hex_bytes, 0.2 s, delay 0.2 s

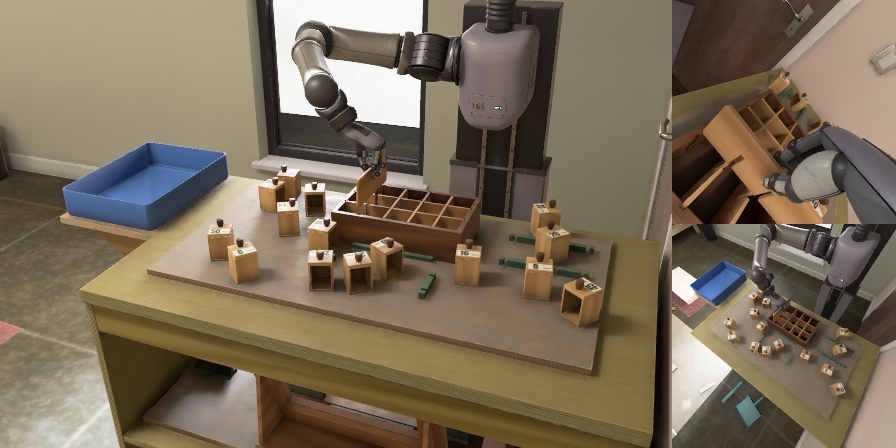R 58 567 1332, 3 100 -1, 93 -3 -36, 1, tips 13 31 105, 20 45 106, 6 44 106, -9 35 48. Base. Camera 721, -1 46 89, 100 3 0

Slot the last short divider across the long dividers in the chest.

8148078327D47E37B7FFF800800800800800800800800800800800800800800800
